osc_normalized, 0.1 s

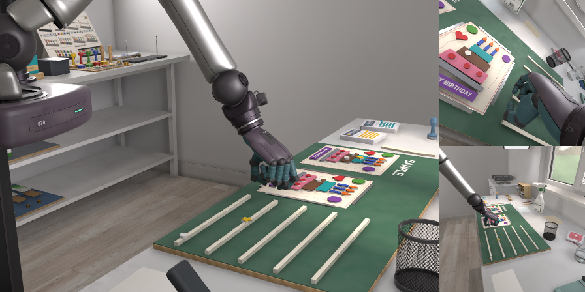R 542 221 788, -10 1 -99, 98 -16 -10, 12, tips 18 28 107, 18 66 107, 7 44 74, -10 40 66, -22 39 60. Camera 871 -883 1216, -36 89 -28, 93 37 -1

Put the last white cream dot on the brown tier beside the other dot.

[-0.048, -0.138, 0.000, 0.001, -0.023, -0.012, 0.75, 0.000, 0.000, 0.000, 0.000, 0.000, 0.000, 0.000, 0.000, 0.000, 0.000, 0.000, 0.000, 0.000, 0.000, 0.000]
